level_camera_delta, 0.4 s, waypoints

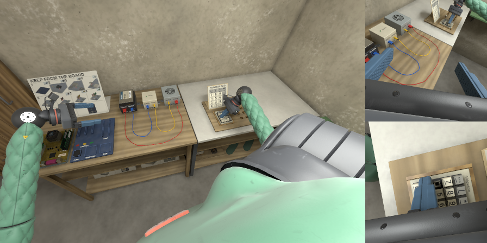R 272 777 690, -49 86 -12, -24 0 97, 0. L -400 504 465, 74 42 53, 58 1 -82, 110. Base. Camera 839, 0 77 64, 100 0 0

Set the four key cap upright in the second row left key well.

R568482524503452494528 L500498498500500500500 B500500500
